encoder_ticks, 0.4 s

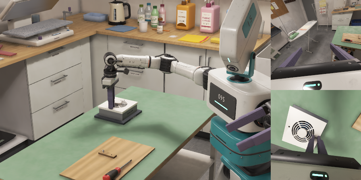R joints 86 76 -77 65 -95 98 -155, 433 -614 81, 0 0 -100, 59 81 0, 14. L joints 3 81 62 100 -79 94 -11, 402 492 426, 85 -26 -46, -34 -94 -9, 128. Torso joints 337. Base. Camera 1040 1417 993, -32 -88 -36, -94 35 -1
3032,2911,1168,2786,972,3162,282,14,2087,2972,2756,3184,1153,3120,1926,128,337,0,0,2048

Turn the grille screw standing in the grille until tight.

3029,2910,1172,2784,971,3163,160,14,2087,2972,2757,3184,1153,3120,1926,128,337,0,0,2048
